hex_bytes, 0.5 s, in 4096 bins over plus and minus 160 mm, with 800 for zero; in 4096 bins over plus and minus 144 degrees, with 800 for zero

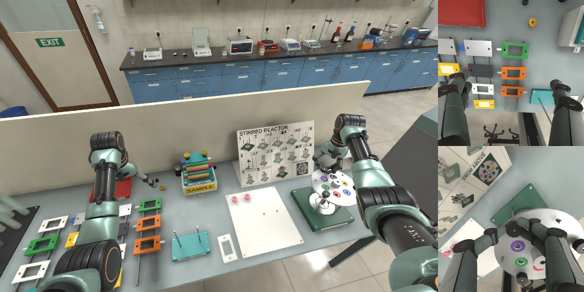R 459 605 519, 0 100 0, 90 0 -44, 20, tips 0 -17 143, 12 17 146, -12 23 147. L -332 592 404, 0 100 0, 98 0 21, 126, tips 0 75 145, 12 -74 147, -12 -74 147. Base. Head -12 42. Camera 795, 0 68 74, 100 0 0

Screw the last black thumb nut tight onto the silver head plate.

802802806800800800BE48007B681F80086581380080E80F800800800800800800000800800800800800800800800800800800800800800
